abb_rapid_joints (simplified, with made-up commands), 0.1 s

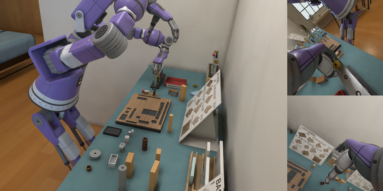R joints 140 20 -61 95 79 -115 69, 463 -26 1304, 0 0 -100, 100 0 0, 96, tips 15 -12 123, 21 106 124, 4 106 125, -13 107 122. L joints 104 83 -92 68 125 -97 -122, 353 504 924, 0 0 -100, 26 97 0, 34, tips 15 -23 124, 24 -72 125, 6 -72 125, -10 -43 57. Torso joints 434. Base. Camera 642 -1011 1552, -21 86 -47, 96 27 6
T_ROB_R: MoveAbsJ [139.5,20.3,-60.7,95.4,79.0,-115.2,69.4], v10, fine, tool0;
T_ROB_R: g_MoveTo 96.0;
T_ROB_R: Set_thumb [14.9,-12.0,123.1];
T_ROB_R: Set_index [21.1,105.6,124.2];
T_ROB_R: Set_middle [3.9,106.3,125.3];
T_ROB_R: Set_ring [-12.5,106.7,121.6];
T_ROB_L: MoveAbsJ [103.6,82.5,-91.7,67.6,125.1,-96.8,-122.2], v10, fine, tool0;
T_ROB_L: g_MoveTo 34.1;
T_ROB_L: Set_thumb [14.7,-22.9,123.8];
T_ROB_L: Set_index [24.2,-71.7,125.2];
T_ROB_L: Set_middle [6.4,-72.4,125.5];
T_ROB_L: Set_ring [-9.8,-42.8,56.8];
Set_torso [434.2];
Set_base [0.0,0.0,0.0];

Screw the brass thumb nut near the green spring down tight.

T_ROB_L: MoveAbsJ [100.5,91.2,-90.5,75.8,131.6,-80.7,-102.2], v400, fine, tool0;
T_ROB_L: g_MoveTo 36.3;
T_ROB_L: Set_thumb [14.7,-20.9,123.8];
T_ROB_L: Set_index [24.2,-72.4,125.2];
T_ROB_L: Set_middle [6.4,-73.2,125.5];
T_ROB_L: Set_ring [-9.8,-40.8,61.8];
